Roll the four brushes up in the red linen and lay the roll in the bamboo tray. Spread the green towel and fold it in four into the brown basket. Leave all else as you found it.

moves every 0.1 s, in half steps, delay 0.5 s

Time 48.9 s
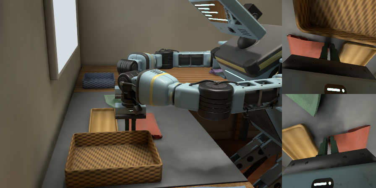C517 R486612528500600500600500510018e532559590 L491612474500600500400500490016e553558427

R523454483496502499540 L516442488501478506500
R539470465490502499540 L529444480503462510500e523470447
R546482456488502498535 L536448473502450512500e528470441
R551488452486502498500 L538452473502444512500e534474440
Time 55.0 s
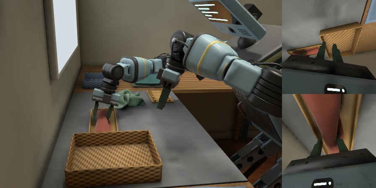C517 R458610503476594476595528513045e533561562 L517573453469595496472487405022e576541394

R532448535498518498500e493476580
R544456548494530497500e491480594
R554460560495540495500e500486601
R564462567495546495500e507486600
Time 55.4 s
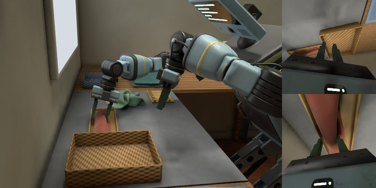C517 R458604505476594476595527512045e532557566 L516573453469595496472487405022e576541394

R565464569493550495500e513484597
R567466570493550493500
R567464572493550493500
R567464572493552493500
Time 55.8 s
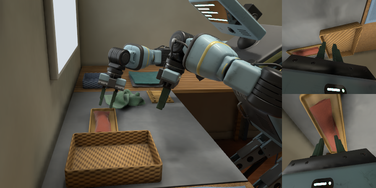C517 R465594511474594478596527499034e531554580 L516573453469595496472487405022e576541394

R567464572493552493500
R567466570495552493500e526480560
R567466572495552493500e530480561
R567464570495550495500e532480559
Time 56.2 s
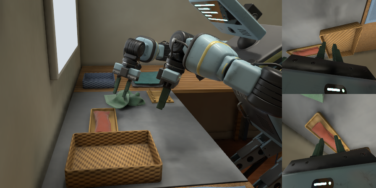C517 R479587526470594484591523464034e533551600 L517573453469595496472487405022e576541394

R548474551497536495500
R519490521
hold
hold
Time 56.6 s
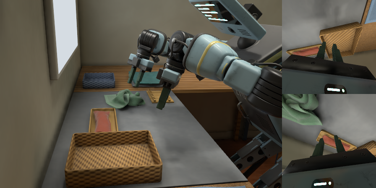C517 R493579542468594491571517432034e539548615 L517573453469595496472487405022e576541394

R500500500
B500498500
B499495500
B499490500
